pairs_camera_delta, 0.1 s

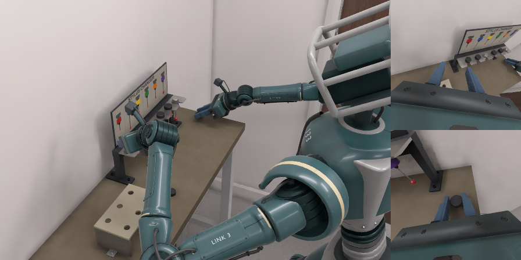R 15 -66 1720, -81 29 51, 29 -56 78, 29. L -175 26 1196, -47 7 88, 82 -34 47, 48. Base. Camera 982, 1 -81 -59

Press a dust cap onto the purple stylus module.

R: position x=-1 y=-27 z=-31 rotation rx=+0.0 ry=-0.4 rz=-0.4 grip=-29 | L: position x=+0 y=+0 z=+0 | base forward=+0 left=+0 turn_left=+0.0
